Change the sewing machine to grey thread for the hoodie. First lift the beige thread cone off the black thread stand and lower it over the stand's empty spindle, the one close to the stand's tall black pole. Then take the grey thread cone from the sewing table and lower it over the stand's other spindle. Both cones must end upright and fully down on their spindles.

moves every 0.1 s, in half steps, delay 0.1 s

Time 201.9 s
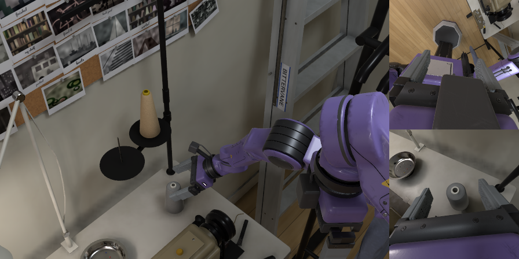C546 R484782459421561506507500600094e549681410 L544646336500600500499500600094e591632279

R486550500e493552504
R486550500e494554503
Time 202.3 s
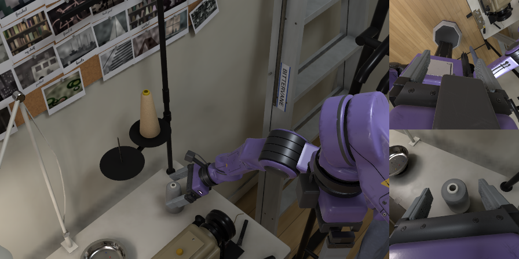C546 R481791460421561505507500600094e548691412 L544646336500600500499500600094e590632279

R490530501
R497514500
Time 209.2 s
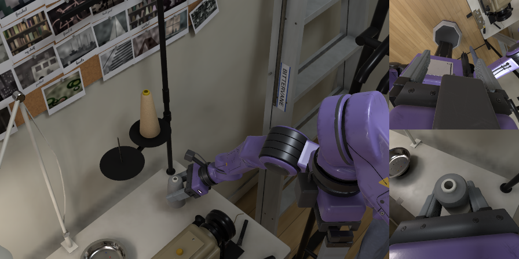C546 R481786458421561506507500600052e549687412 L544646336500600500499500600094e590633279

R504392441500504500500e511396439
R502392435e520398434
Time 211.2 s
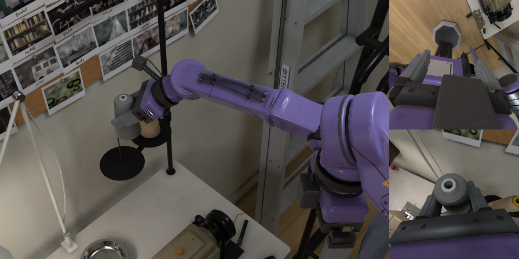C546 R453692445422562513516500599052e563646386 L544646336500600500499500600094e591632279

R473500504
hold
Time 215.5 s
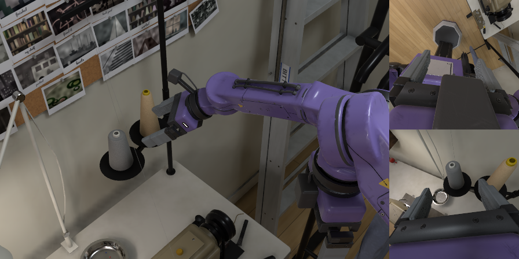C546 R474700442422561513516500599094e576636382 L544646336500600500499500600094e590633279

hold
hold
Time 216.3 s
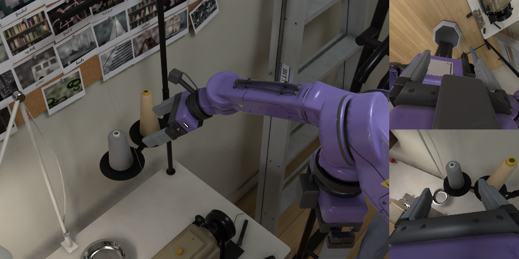C546 R474699441422561513516500599094e576636382 L544646336500600500499500600094e590633279

hold
hold
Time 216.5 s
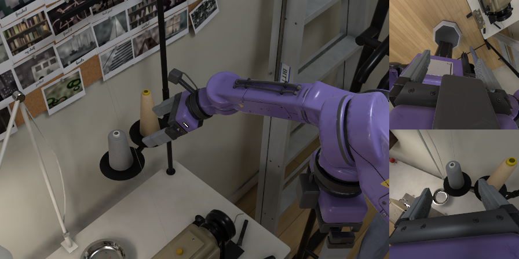C546 R474700441422561513516500599094e576636382 L544646336500600500499500600094e590633279

done
